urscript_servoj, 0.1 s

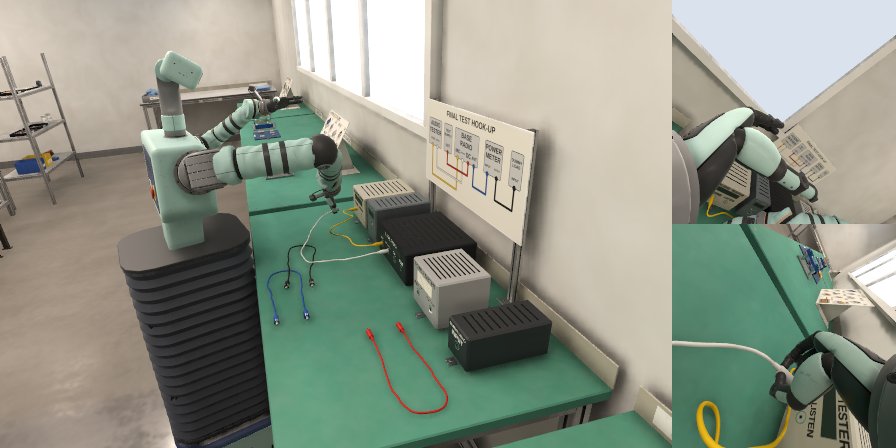R joints 93 42 -106 94 83 -23 9, 512 -31 919, 21 -6 -98, 27 96 0, 0, tips 14 30 90, 15 49 91, 5 38 53. L joints 31 66 -1 117 121 -32 80, 467 195 1312, -2 -98 18, -100 2 3, 81, tips 13 10 103, 18 -89 104, 3 -89 105. Torso joints 295. Base. Camera -135 -1375 1553, 40 82 -42, 88 -46 -7
servoj([1.6233, 0.7417, -1.8544, 1.6395, 1.4515, -0.3983, 0.1547]) # right
rq_move(254) # right
set_thumb([0.014, 0.030, 0.090]) # right
set_index([0.015, 0.049, 0.091]) # right
set_middle([0.005, 0.038, 0.053]) # right
servoj([0.5451, 1.1565, -0.0122, 2.0447, 2.1118, -0.5632, 1.4020]) # left
rq_move(0) # left
set_thumb([0.013, 0.010, 0.103]) # left
set_index([0.018, -0.089, 0.104]) # left
set_middle([0.003, -0.089, 0.105]) # left
set_torso([0.295])
set_base([0.000, 0.000, 0.0000])

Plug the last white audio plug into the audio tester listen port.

servoj([1.6141, 0.7181, -1.8432, 1.5157, 1.6951, -0.4074, -0.0706]) # right
rq_move(255) # right
set_thumb([0.016, 0.044, 0.082]) # right
set_index([0.018, 0.035, 0.083]) # right
servoj([0.5460, 1.1570, -0.0131, 2.0448, 2.1112, -0.5628, 1.4028]) # left
set_base([0.000, 0.000, -0.0002])
